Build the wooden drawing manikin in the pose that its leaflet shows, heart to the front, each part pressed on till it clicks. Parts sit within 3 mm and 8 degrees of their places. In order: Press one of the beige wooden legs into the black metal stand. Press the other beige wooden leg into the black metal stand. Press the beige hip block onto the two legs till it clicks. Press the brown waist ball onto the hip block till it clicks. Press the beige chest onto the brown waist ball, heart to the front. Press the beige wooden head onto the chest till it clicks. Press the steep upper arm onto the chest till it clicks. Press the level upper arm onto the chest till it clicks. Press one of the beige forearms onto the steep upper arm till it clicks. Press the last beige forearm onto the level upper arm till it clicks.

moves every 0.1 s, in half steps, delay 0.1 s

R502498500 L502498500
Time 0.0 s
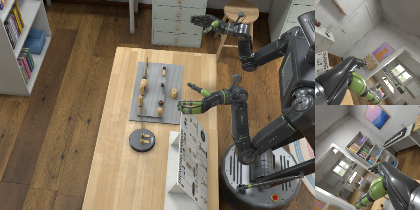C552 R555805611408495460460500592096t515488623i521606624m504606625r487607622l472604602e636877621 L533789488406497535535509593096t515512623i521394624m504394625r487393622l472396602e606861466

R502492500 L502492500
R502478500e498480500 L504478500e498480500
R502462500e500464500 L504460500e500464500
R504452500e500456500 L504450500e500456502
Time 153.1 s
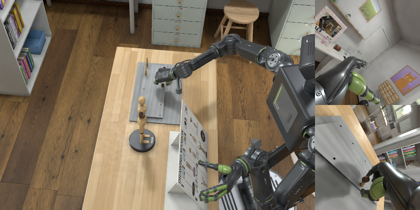C552 R514884584502592540400500506025t515519625i515574625m506543574r490540566l479539559e600830606 L541777391400497502502509600096t515512623i521394624m504394625r487393622l472396602e618849394

R501482491
hold
hold
hold
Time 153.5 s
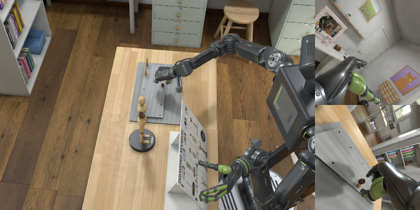C552 R513880582502592540400500507025t515519625i515574625m506543574r490540566l479539559e599829606 L541777390400497502502509600096t515512623i521394624m504394625r487393622l472396602e618849394

hold
R503520510499492496500t500506500i500495500
R505542522500486494500
R505546524501488496500t500506500i500495500
R503538518499494498500t500501500
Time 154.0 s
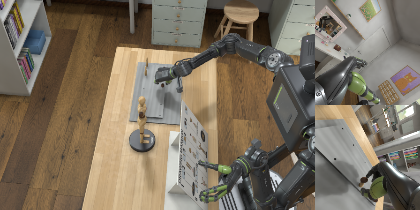C552 R514885584503592540400503501019t515523625i515571626m506543574r490540566l479539559e601830607 L541777390400497502502509600096t515512623i521394624m504394625r487393622l472396602e618849394

R503522510t500505499i500495499r500500499
Rt500502500i500497500r500501500
Rt500505499i500496499r500500499
Rt501508498i501492498m500500498r500500497l500501498
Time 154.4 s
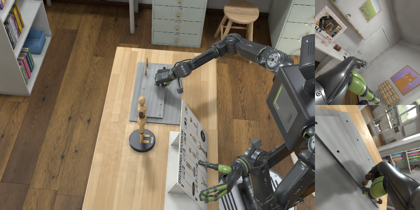C552 R514890587503592539400504499013t515528624i515568625m506543574r490540566l479539559e602831607 L541777391400497502502509600096t515512623i521394624m504394625r487393622l472396602e618849394

Rt500504500i500496500m500500501r500500501l501500500
R502498499t499499501r500500501l500500501
Rt499496501i499499501
Ri500497501
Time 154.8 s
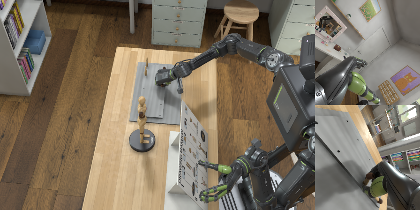C552 R514890587503592539400504499007t515531624i516562625m506543574r490540566l479539559e602831607 L542777390400497502502509600096t515512623i521394624m504394625r487393622l472396602e618849394

Rt500498500
Ri500495500
Ri501494500
Ri501493500
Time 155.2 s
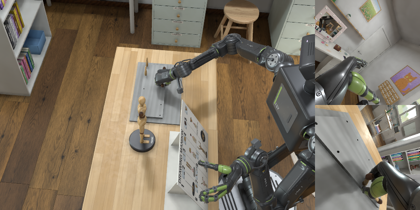C552 R514890587503592539400503499009t515528625i516560626m506543574r490540566l478539560e602831607 L541777390400497502502509600096t515512623i521394624m504394625r487393622l472396602e618849394

Ri501493500
Rt501505499i501495498
Rt501510498i502491496m500500498r500500498l501500498
Rt501513497i502489495m500500497r500500497
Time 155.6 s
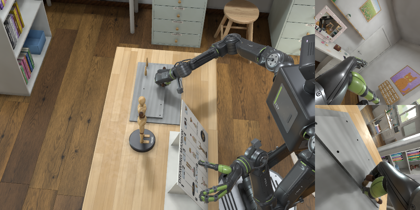C552 R514890587502592539400503499007t515528625i516556627m506543574r490540566l478539560e602831607 L541777390400497502502509600096t515512623i521394624m504394625r487393622l472396602e618849394

Rt501512497m500500497r500500497l501500497
Rt501512497i502487496m500500497r500500497
Rm500500497r500500497l501500497
Rm500500497r500500497
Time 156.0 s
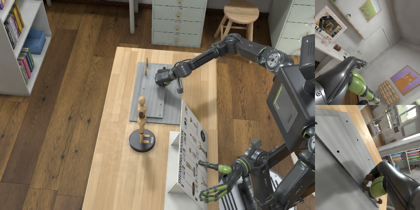C552 R514890587503592539400503499005t515530624i516556626m506543571r490540562l479539557e602830607 L542777390400497502502509600096t515512623i521394624m504394625r487393622l472396602e618849394

Rm501500497r500500497l500500498
Rm501500497r500501497l500500498
hold
Rm500500497l500501498
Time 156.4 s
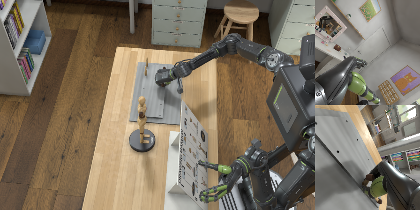C552 R514890587502592540400503499005t515530624i516556627m507543566r491540558l479539553e602830607 L541777390400497502502509600096t515512623i521394624m504394625r487393622l472396602e618849394

R504498499r499501498
R504494499
R502492499m500501498r499501499l500501499
R502488499
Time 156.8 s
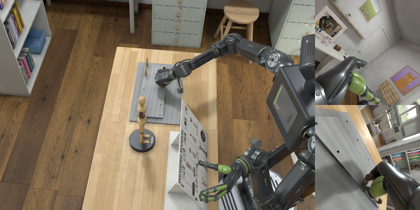C552 R514890587503592539400504499005t515530624i516556627m507543564r490541556l479540552e602830607 L541777390400497502502509600096t515512623i521394624m504394625r487393622l472396602e618849394

Rt501510498i501488496m500501499r500502499l500501499
Rt501507499i501491497m500501501r500501500l500501500
Rt501506499i501492498m500500502r500500502l501500502
Ri501492497m500499503r500499503
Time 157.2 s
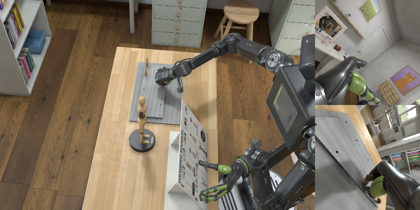C552 R514889587503592539400504499006t515529625i516556627m507545563r490543556l478542551e602830607 L542777390400497502502509600096t515512623i521394624m504394625r487393622l472396602e618849394

Rm500499503r500499503l501499502
R502502499l500499502
R504506499
hold
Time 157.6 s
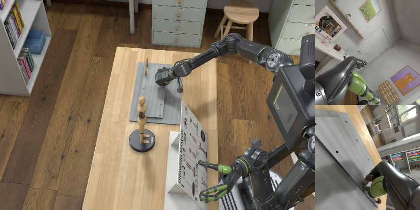C552 R514890587503592539400504499006t515529625i516556626m507544567r490541559l478540554e602830607 L541777390400497502502509600096t515512623i521394624m504394625r487393622l472396602e618849394

hold
R502498499
hold
Rt500505499i501494499m500500501
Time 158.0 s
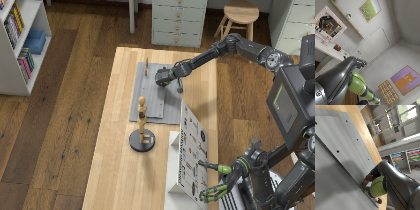C552 R514890587503592539400504499006t515529625i516556626m507544567r490541560l478540554e602830607 L541777390400497502502509600096t515512623i521394624m504394625r487393622l472396602e618849394

Rt500502500i500498500
Rt500499500i500501500m500500499
Rt500497500i500503499m500500499
Rt500495500i499505499
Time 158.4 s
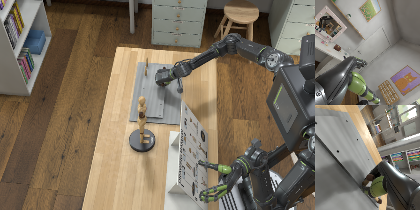C552 R514890587503592539400504499008t515528625i516558627m507544567r490541560l478540554e602830607 L541777390400497502502509600096t515512623i521394624m504394625r487393622l472396602e618849394

Rt500491499i499514498m500499503r500500502l500500502
Rt500496499i499511499m500498504r500499504l501499503
Rt500501500i500506500m500498504r500499505
Rt500503500m500500502r500499503l501499503
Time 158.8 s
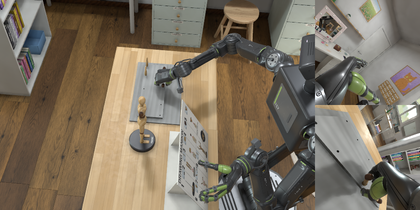C552 R514890587503592539400504499019t515522624i515570625m507542570r490541563l478540557e602830607 L541777391400497502502509600096t515512623i521394624m504394625r487393622l472396602e618849394

Rm499500502r500500502l500500502
R502496499498502501500i500499500
Rm500501502r500500501l500500501
R504496499498502501500
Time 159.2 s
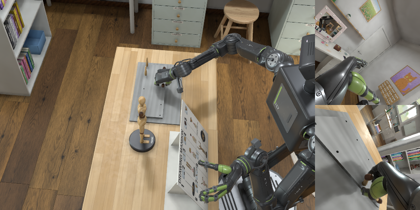C552 R514890587503592539400503500016t515524624i515569626m506542572r490540565l478539559e602830607 L541777390400497502502509600096t515512623i521394624m504394625r487393622l472396602e618849394

R503496497499502503500
R503496497499502503500m500501501
R504498499498502501500
R502498499498502501500
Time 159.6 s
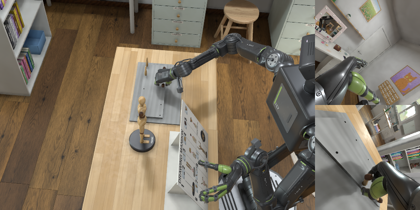C552 R514890587503593537400502501017t515524624i515569626m507543573r490540566l479539560e602830607 L541777390400497502502509600096t515512623i521394624m504394625r487393622l472396602e618849394

R502496499498502501500
R503496497498502501500
R503496497499502503500
R502498499499502503500
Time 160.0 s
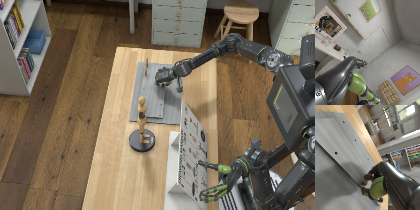C552 R514890586503593536400502502017t515524624i515569626m507543574r490540566l479539560e602830607 L541777390400497502502509600096t515512623i521394624m504394625r487393622l472396602e618849394

R502496499498502501500
R504496499498502501500
hold
R501498497498502501500
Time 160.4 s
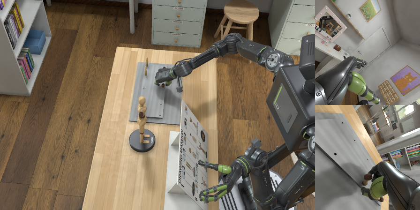C552 R514890586503594535400501504017t515524624i515569626m507544574r490540566l479539560e603830607 L541777390400497502502509600096t515512623i521394624m504394625r487393622l472396602e618849394

R501496497
R504496499499502503500
R504496499499502503500
R504498499498502501500
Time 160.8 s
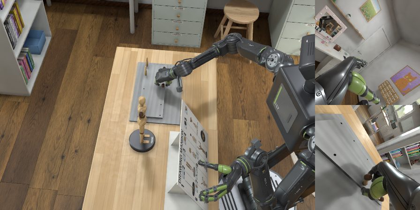C552 R514890586502594534400500505017t515524624i515569626m507544574r490540566l479539560e603830608 L541777390400497502502509600096t515512623i521394624m504394625r487393622l472396602e618849394

hold
hold
Rt500505500i500495500
hold
R499498498t500505500i500494500
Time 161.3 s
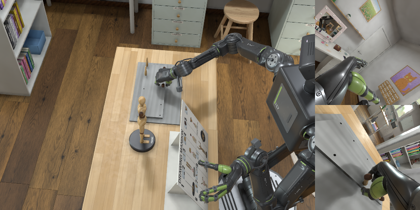C552 R514890586503594533400501506016t515525624i515568626m507544574r490540566l479539560e603830608 L541777390400497502502509600096t515512623i521394624m504394625r487393622l472396602e618849394

Rt500505500i500494500
R502496499t500504500i500494500
Rt500504500i501494500
Rt500501499i500498499
